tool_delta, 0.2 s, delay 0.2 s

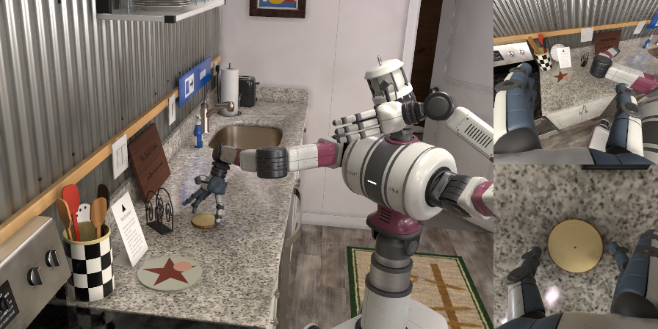R -128 872 1813, -28 92 -28, -71 0 70, 110, tips 0 -66 147, 23 98 133, 0 61 149, -23 98 133. L 281 396 1375, -84 35 41, 46 7 89, 126, tips 0 76 145, 23 -74 147, 0 -74 147, -23 -74 147. Camera 1819, 1 35 94, 100 -3 0

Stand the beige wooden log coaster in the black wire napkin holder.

R498500505500500500514t500495498i500504496m500509497r500504496 L500500500
